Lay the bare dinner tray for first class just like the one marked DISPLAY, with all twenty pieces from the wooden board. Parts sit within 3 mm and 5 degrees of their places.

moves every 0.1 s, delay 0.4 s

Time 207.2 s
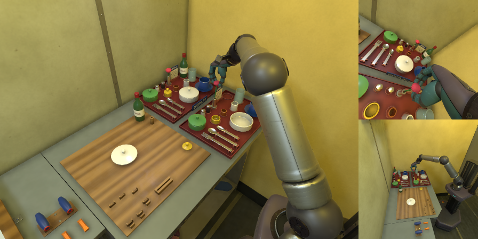C542 R542639468504600499445503583022t515527624i523565625m506563625r490541561l479540555e547567362

R501504500
R501505500t499503500m500497499
hold
hold
R501499499
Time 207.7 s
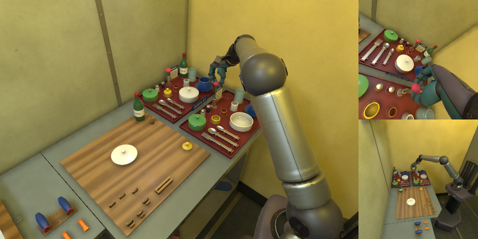C542 R542640468505600499445504583022t515527624i523565625m506563625r490541561l479540555e547567362

hold
hold
R500506499
R500514498
R500522498
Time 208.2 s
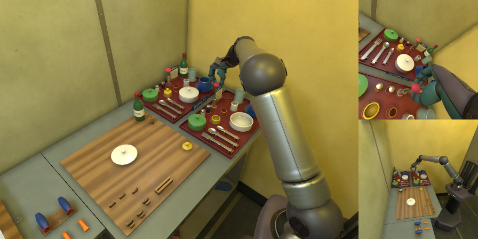C542 R542641468505600499445504583022t515527625i523564625m506563625r490541561l479540555e547568362

R501524498
R501521499t500504499i500499500m500497499
R500517499
R500510499
R500505499
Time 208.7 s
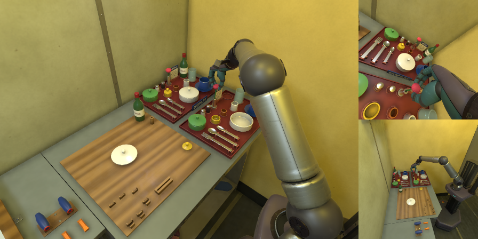C542 R542646468505600499445504583022t515527625i523564625m506563625r490541561l479540555e547569364

R501502499
hold
hold
hold
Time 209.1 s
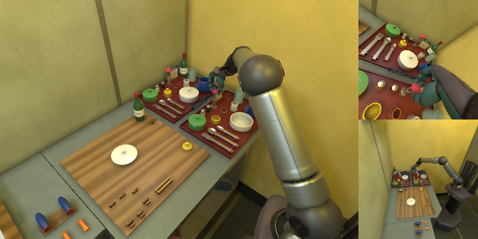C542 R542651468505600499445504583022t515527624i524564625m507563625r490541561l479540555e547570365

Rt500502500m500498500
Rt500499500i500501500m500499500
Rt500498500i500502500m500502500
Rt500496500i500505500m500505500
Rt500493500i500507500m500511500r500500501l500500501
Rt500495500m500508500r500500502l500500502
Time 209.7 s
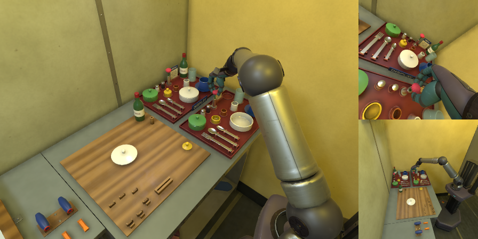C542 R542652468505600499445503583022t515527624i524564625m507563625r490541561l479540555e547570365

Rt500498500
Ri500502501r500500502l500500502
R499495498r500500502e495501498
R497490498i500501500e494500496
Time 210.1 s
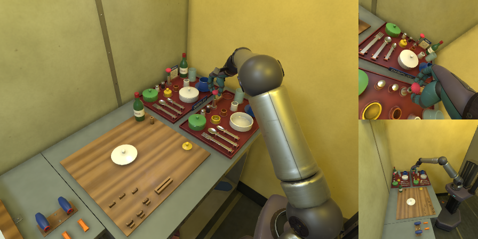C542 R542652468505600499445504583035t515521625i524570625m507571626r490541561l479540556e547570365

R489483496r500500502l500500501e492497492
R477478493r500499501
R462476489r500499501
R447477485l501499501
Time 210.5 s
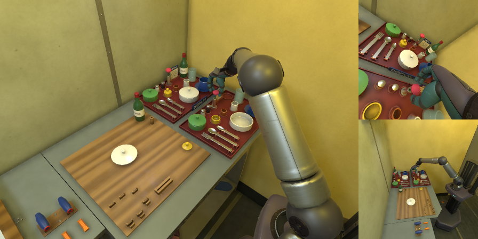C542 R542652468505600499445504583038t515520624i524573626m507573625r490541564l478540558e546570365

R437479483501500501500
R432482481
R430483481
R429485480500500502500
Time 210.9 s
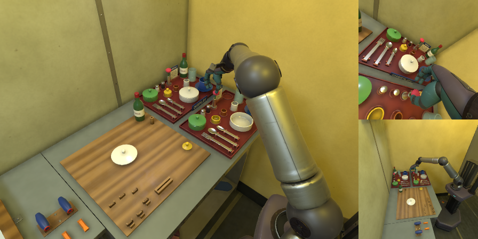C542 R536646466505600499445503583038t515520624i524573625m507573625r490540566l478540559e543569361

R429486480e472510482
R429487480
R428488480500500501500
R428489480501500502500
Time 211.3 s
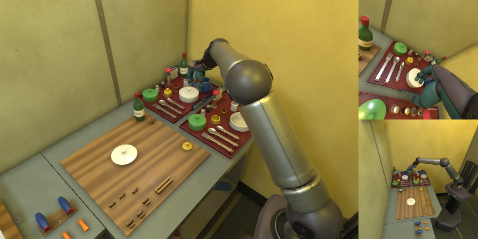C542 R515640461504600500445502583038t515520624i524573625m507573625r490540566l479539560e536568354

R428490481
R429491481
R432493482
R439497483500499501500
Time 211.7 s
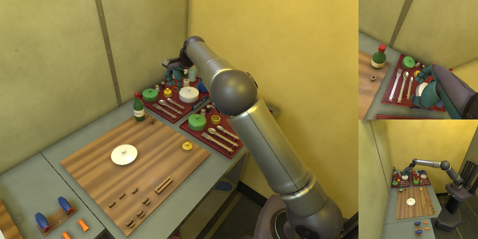C542 R489636454502600499445502583038t515520624i524573625m507573625r490540566l479539560e525573348

R451501486
R466505490e486518500
R480505493500500501500
R490504496
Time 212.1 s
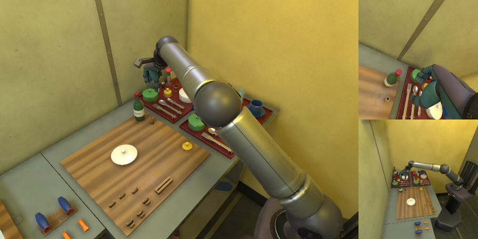C542 R466633448501600500445501583038t515520624i524573625m507573625r490540566l479539560e518579346

hold
hold
R501500500
hold
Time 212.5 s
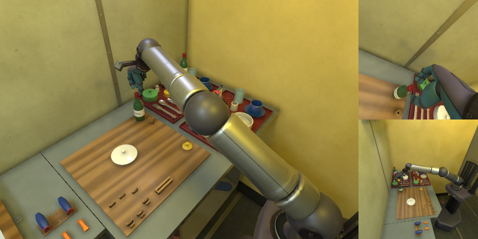C542 R455634445501600500444500583038t515520624i524573625m507573625r490540566l479539560e514583346

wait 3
R502499500
R502499501
hold
hold
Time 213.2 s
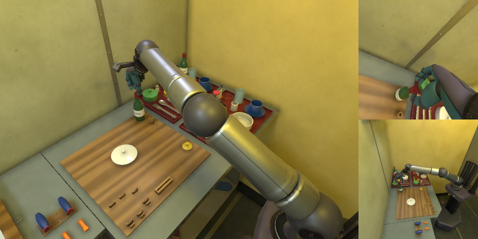C542 R454635445500600500444500583038t515520624i524573625m507573625r490540566l479539560e514584346

hold
R501507499t500506500i500495500m500495500
R502514499
R501518499t500505500i500495500m500495500
R501516499t500505500i500495500m500495500
R501511499t500504500i500495500m500495500
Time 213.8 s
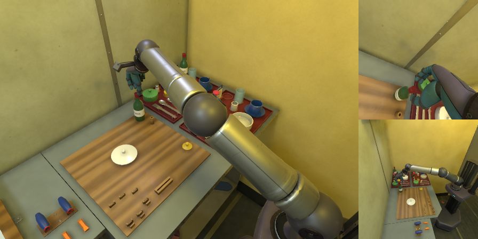C542 R455635446500600500444500583038t515520624i524573625m507573625r490540566l479539560e514584346

Rt500505500i500495500m500494500
Rt500504500i500495500m500494500
Rt500505500i500495500m500494500
Rt500499500i500495500m500494500
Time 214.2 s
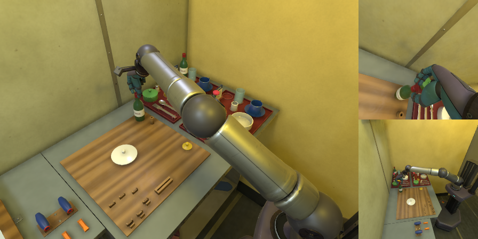C542 R455640445500600500444500583025t515527625i524567625m507567626r490540566l479539560e514584346

Rt500502499i500499500m500498499
Rt501512496i499496498m499496497r500500499l500500499
Rt502522493i498493497m499493496r500500497l500500497
Rt503527491i498489496m499488495
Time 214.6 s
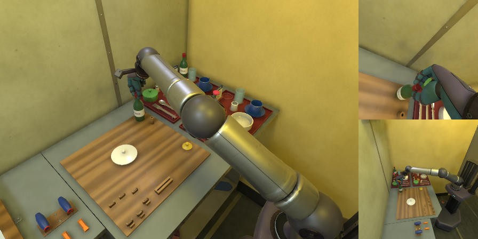C542 R455641445500600500444500583015t515531625i524561626m507560626r490540566l479539560e513585346

R501498500t503525491m499488495r500500497l501500497
R503493501t503523491r500500497
R506487502i498488495m500488494l501501498
R517478506r500500497l500500498
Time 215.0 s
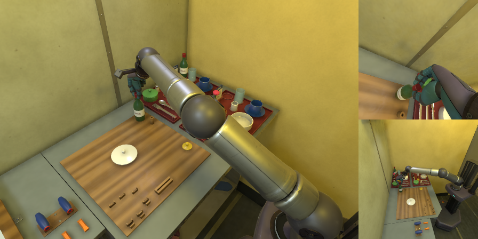C542 R455641445500600500444500583012t515532624i524560625m506559625r490540565l479539558e513585346

R529470511
R543465517r499500497l500500498
R552463521
R558463523e524482512
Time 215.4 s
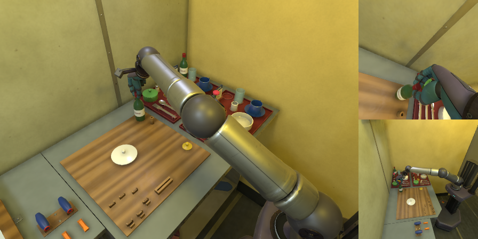C542 R455640446500600500444500583011t515534624i524560625m506558625r491540561l479539555e514584346

R561464524t502523491r500501499l500501499
R563465525500501500500
R563465525
R564466525r500501499l500501499
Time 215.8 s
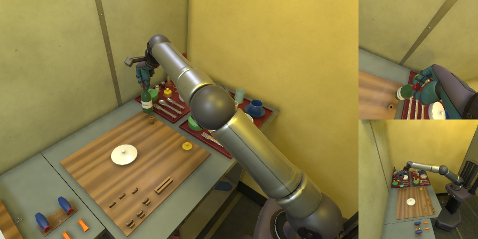C542 R466631450500600500444500583011t515533624i524560625m507558625r490540558l479540553e520579348

R563466525
R564468525
R564468525r500502499
R565470525
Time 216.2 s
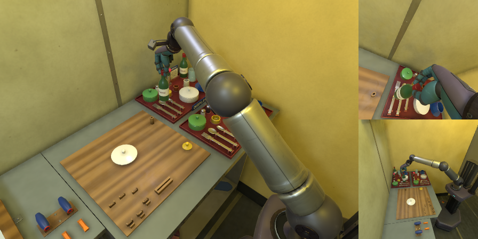C542 R486620458500600500445500583011t515533624i524560625m507558625r490541557l478541552e528573352

R566472525
R567475525500501500500
R568478526
R568482526
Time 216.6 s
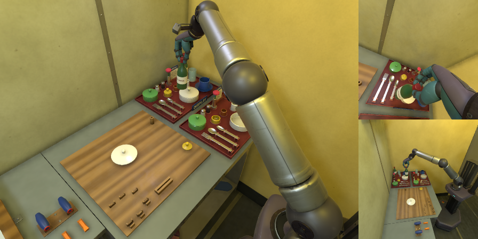C542 R506610467500600500445500584011t515533624i524560625m507558625r490542556l478541551e538571359

R568489526
R567502526
R565515524
R556532521e524518519
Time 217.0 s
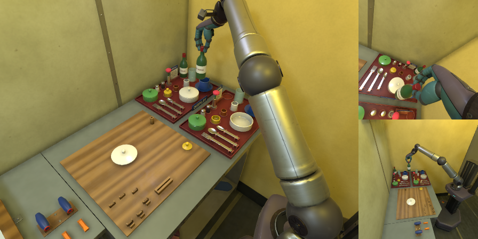C542 R526602476500600500446500584011t515533624i524560625m507558625r490543556l478541551e549572369

R546546517e510512510
R533559512e497506503
R523566507e491504501
R515566503
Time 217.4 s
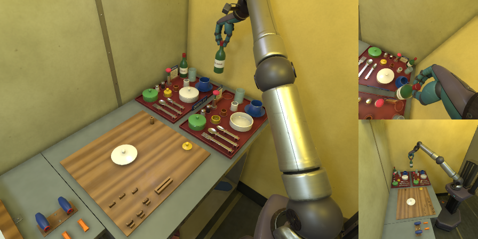C542 R548601485500600500446500584011t515533624i524560625m507558625r490543556l478541551e564579380

R509560501
R505550499
R503538499
R501523498
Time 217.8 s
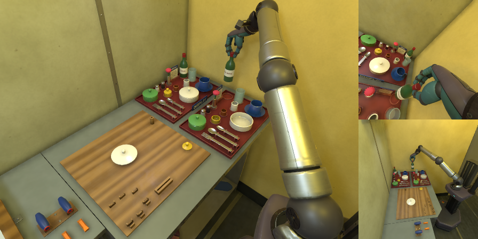C542 R561621490500600500446500584011t515533624i524560625m507558625r490543556l478541551e564582383

R501511498
hold
hold
hold
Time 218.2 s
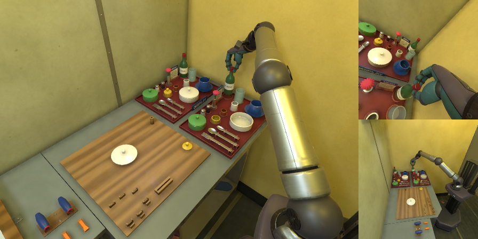C542 R562636491500600500446500584011t515533624i524560625m507558625r490543556l478541551e562583383

hold
hold
hold
R500497498
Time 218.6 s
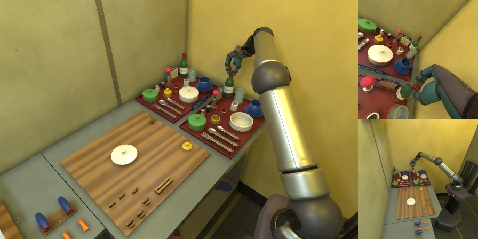C542 R562640490500600500446500584011t515533624i524560625m507558625r490543556l478541551e562583383

hold
hold
R501499498501501500500
R502500498501502500500
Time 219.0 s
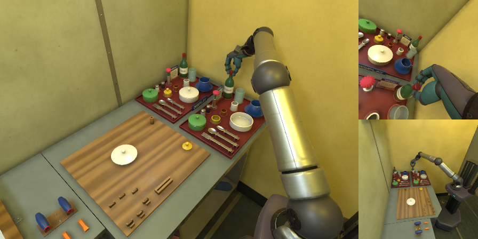C542 R562640490500600500446500584011t515533624i524560625m507558625r490543556l478541551e562583383

R502502498501502500500
R501504498501502500500
R500504498
R500503499
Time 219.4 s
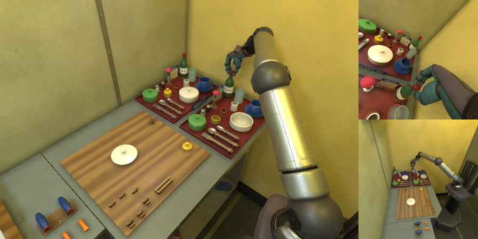C542 R562640490500600500446500584011t515533624i524560625m507558625r490543556l478541551e562583383

hold
R501500499
hold
hold
